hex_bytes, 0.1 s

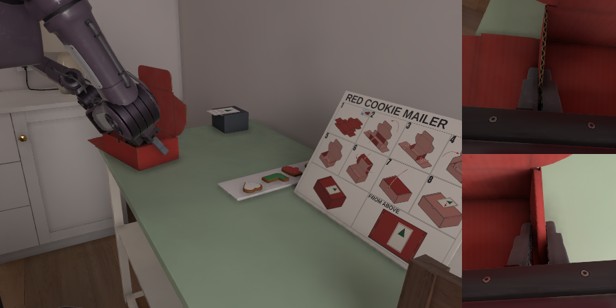R -221 429 1128, 52 79 32, 68 -17 -71, 15. L -370 451 1291, 41 82 39, 69 0 -73, 2. Base. Camera 475, 0 37 93, 100 0 0

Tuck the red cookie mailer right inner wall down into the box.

8037F380486D802843FFF800800800800800800FFF800800800
